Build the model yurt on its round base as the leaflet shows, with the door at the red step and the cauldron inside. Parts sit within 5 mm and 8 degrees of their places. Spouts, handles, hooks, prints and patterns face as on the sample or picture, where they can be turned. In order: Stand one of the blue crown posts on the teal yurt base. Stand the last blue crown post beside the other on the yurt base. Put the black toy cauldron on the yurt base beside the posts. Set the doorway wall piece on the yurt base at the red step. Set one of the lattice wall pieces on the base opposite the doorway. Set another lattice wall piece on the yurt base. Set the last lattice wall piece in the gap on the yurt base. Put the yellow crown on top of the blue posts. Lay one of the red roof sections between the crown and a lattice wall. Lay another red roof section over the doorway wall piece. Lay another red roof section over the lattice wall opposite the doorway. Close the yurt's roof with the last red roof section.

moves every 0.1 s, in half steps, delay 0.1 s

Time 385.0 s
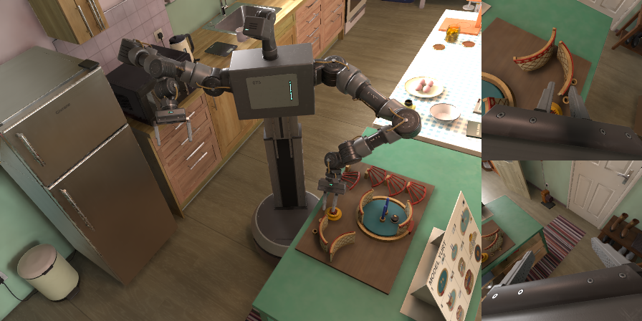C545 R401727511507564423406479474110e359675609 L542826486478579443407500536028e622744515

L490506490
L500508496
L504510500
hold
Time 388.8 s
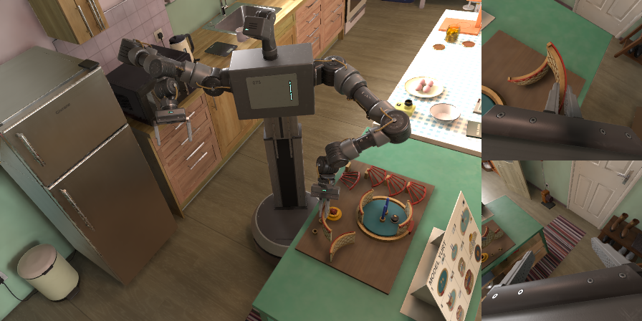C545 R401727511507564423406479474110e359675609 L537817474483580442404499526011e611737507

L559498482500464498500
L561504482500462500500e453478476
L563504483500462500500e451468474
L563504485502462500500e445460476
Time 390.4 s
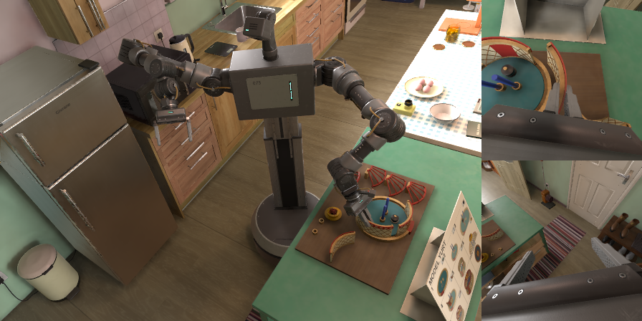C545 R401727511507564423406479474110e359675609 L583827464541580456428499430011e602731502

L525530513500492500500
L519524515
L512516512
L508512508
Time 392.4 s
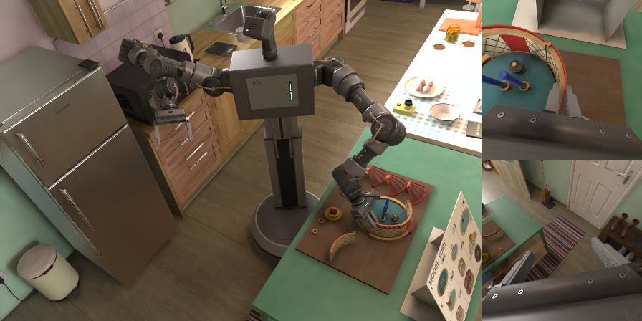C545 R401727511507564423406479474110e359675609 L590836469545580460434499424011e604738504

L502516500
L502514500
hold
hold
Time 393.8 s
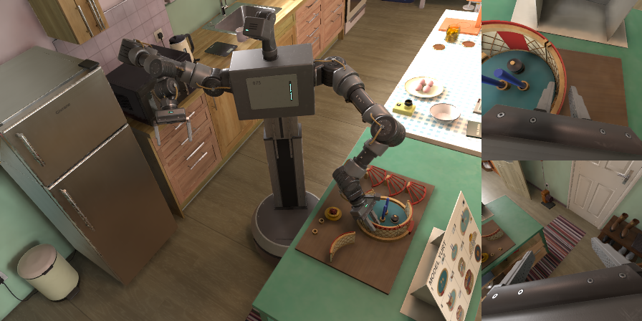C545 R401727511507564423406479474110e359675609 L590838469545580459434499425029e604739504

L498492504e474488489
L494482506e471480487
L488472510
L484468513
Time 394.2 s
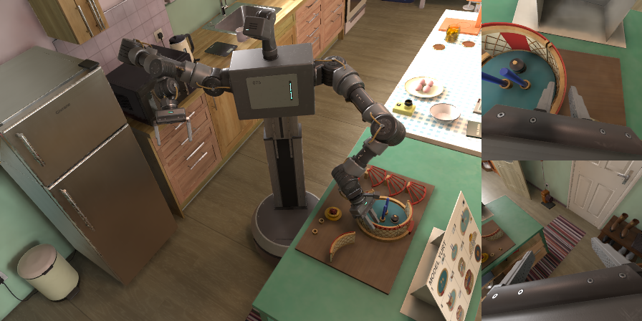C545 R401727511507564423406479474110e359675609 L589835470545580459434499425029e603737503

L486468513e461466482
L490478510e459470482
L494486506e455474484
L494494500500504500500e463484487
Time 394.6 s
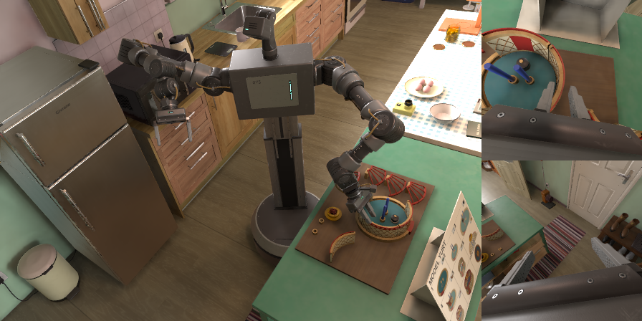C545 R401727511507564423406479474110e359675609 L586828472545580459434498425029e601731502

L492498492500510500500e468486489
L484500489500518498500e472494489
L473496483498528498500e472492491
L467500481498534498500
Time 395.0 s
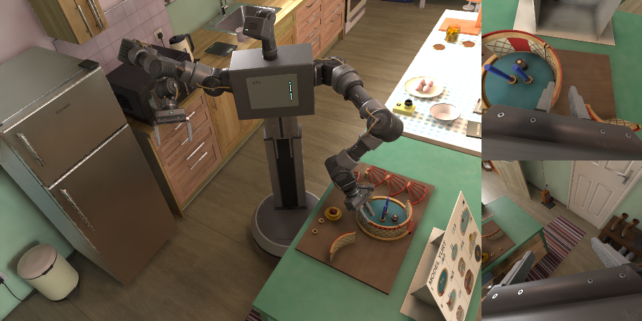C545 R401727511507564423406479474110e359675609 L583827472543579456429499429029e599729501

L463502479498538498500e484502497
L461502478496538498500e490506496
L461504478496540498500e502514502
L463506479496540498500e514520505
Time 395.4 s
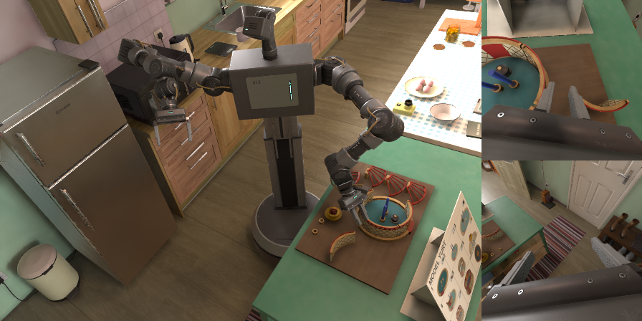C545 R401727511507564423406479474110e359675609 L575826468531577445414499449029e601729501

L463506479496540498500e516518507
L463506479496540500500e516510509
L461506480498540500500e524514511
L461506480498540500500e520510511
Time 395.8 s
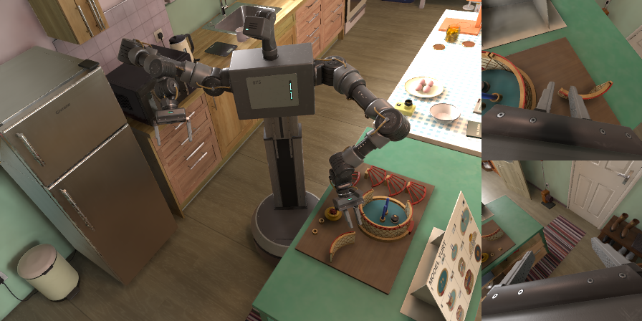C545 R401727511507564423406479474110e359675609 L567826464516575436403500475029e608732505

L459504482496540500500e518510509
L459504482494540502500e516510509
L459504484496540502500e516518511
L461504484496540502500e512522512
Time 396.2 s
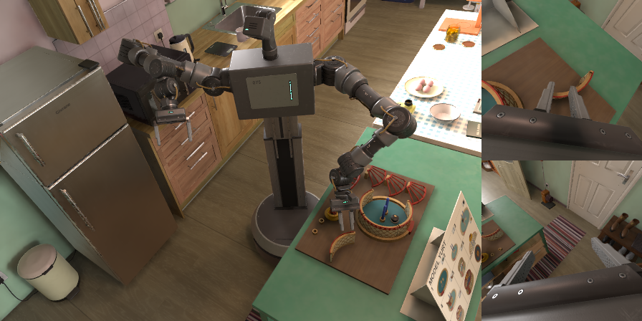C545 R401727511507564423406479474110e359675609 L557826460498574432400500503029e616735509

L461504484496540502500
L461506486496538502500
L465504487496534502500e492508496
L476504491496524502500e494512498
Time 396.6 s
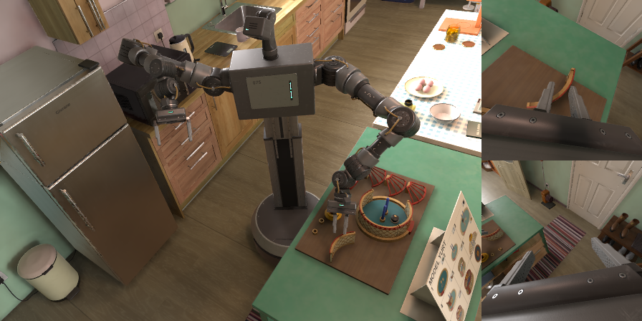C545 R401727511507564423406479474110e359675609 L549826457480572433404500530029e620737511

L488504494498514502500e494512498
L496504498500508502500
hold
L500504500
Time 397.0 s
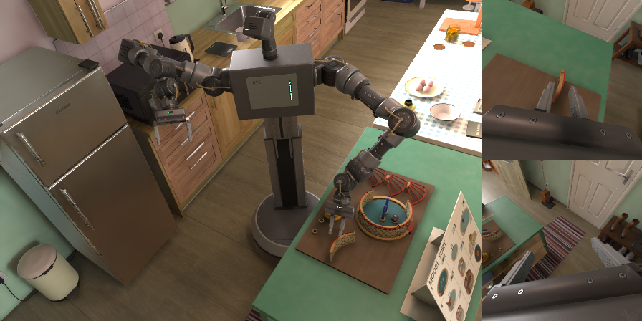C545 R401727511507564423406479474110e359675609 L545826456471571435409500541029e621740513

hold
hold
hold
hold
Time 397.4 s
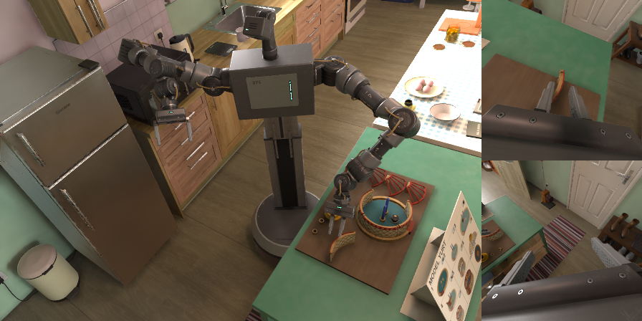C545 R401727511507564423406479474110e359675609 L545826456470571436409500542029e621740513

L502508496
L500514492
L495524486
L493532480
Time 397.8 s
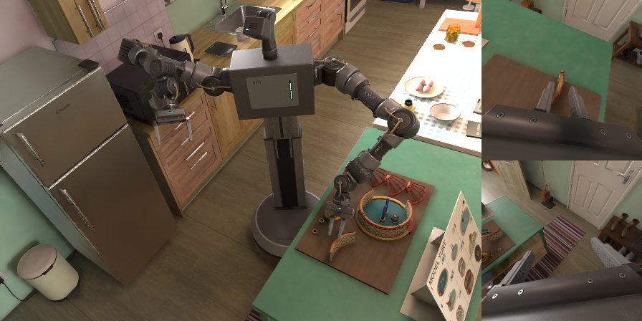C545 R401727511507564423406479474110e359675609 L544827455470570436409500542029e620740513

L491538476
L489538474
L491536476
L493532478
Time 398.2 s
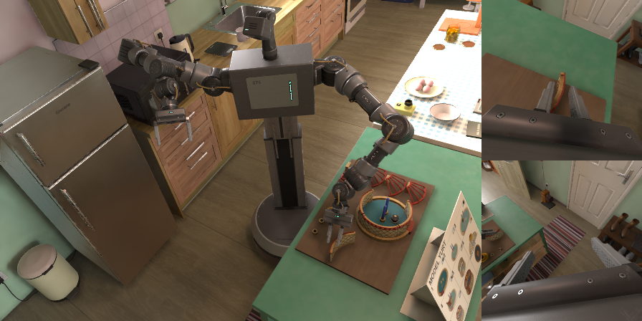C545 R401727511507564423406479474110e359675609 L542834450470571436409500542029e615745511

L495528480
L493524484
L496518488
L500514492
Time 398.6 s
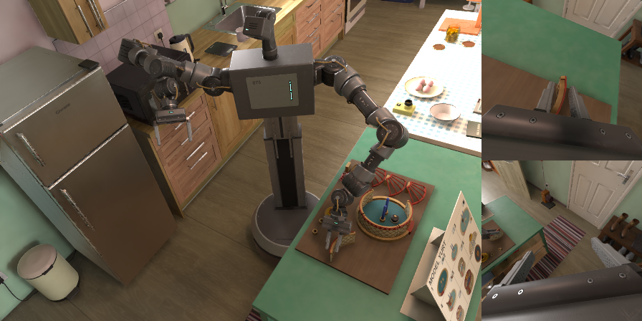C545 R401727511507564423406479474110e359675609 L540839446470571436409500542029e611749509

hold
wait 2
L502502500500500500472
hold
hold
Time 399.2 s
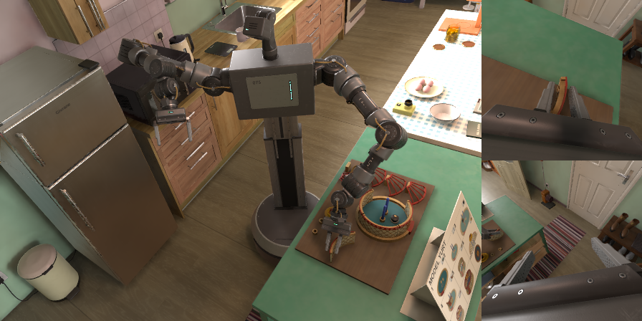C545 R401727511507564423406479474110e359675609 L540840446470571436409500542029e610750509

hold
hold
hold
L502500500
L502492500
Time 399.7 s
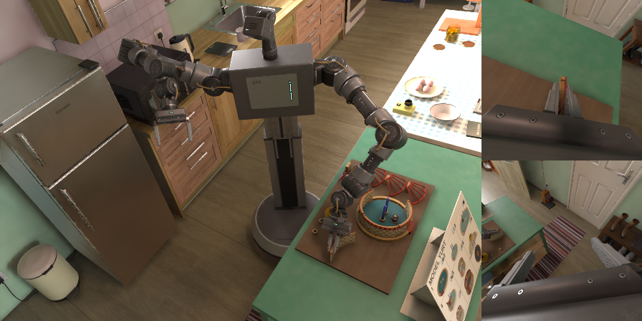C545 R401727511507564423406479474110e359675609 L540840446470571436409500542011e610750509

L506476502500502500500
L512458510500504500500
L521440519500510500500e528448501
L531424531502516500500e546432510
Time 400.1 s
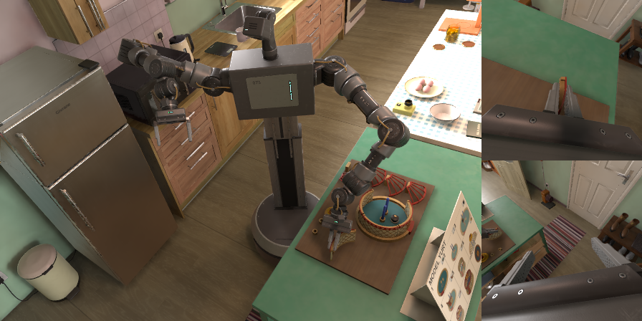C545 R401727511507564423406479474110e359675609 L541835447470570436410500543011e613746510

L542418542502520500500e559428522
L550418552500524500500e567432535
L556426560500528502500e574438549
L563440568502532502500e583458567
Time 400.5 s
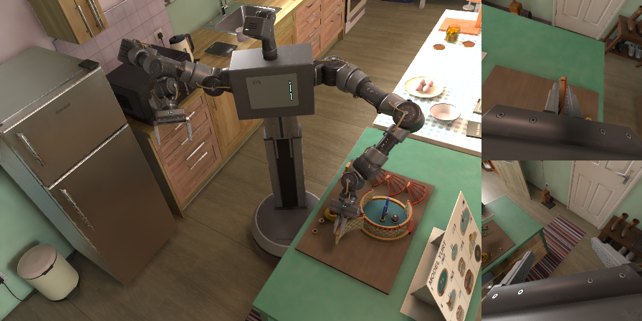C545 R401727511507564423406479474110e359675609 L548818455462571440416500554011e627733516

L569454573502534500500e581478579
L575464579500538500500e573482585
L577472583500540500500e565476585
L579480585500540502500e557476586
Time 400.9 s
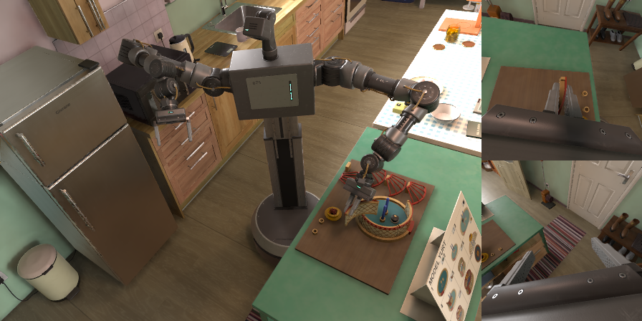C545 R401727511507564423406479474110e359675609 L561807470449571451431500572011e646727534

L579492585502540502500e547488584
L579498585502540500500e539502584
L582506587502542500500
L584512589502542500500
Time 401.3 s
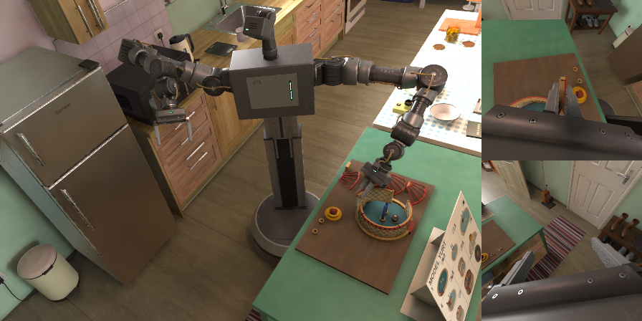C545 R401727511507564423406479474110e359675609 L577803487437570467454500589011e657725554

L583520585502540500500
L583528585500540500500
L577540579500538500500
L571554573502534500500
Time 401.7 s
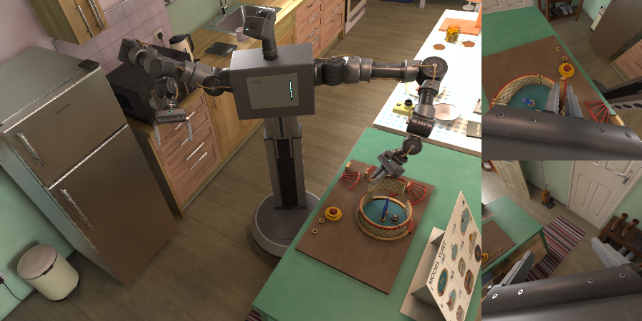C545 R401727511507564423406479474110e359675609 L593806505431570485480501598011e662726569

L558572558502528500500
L542588540502520500500
L527590523502512500500
L514584507500508498500
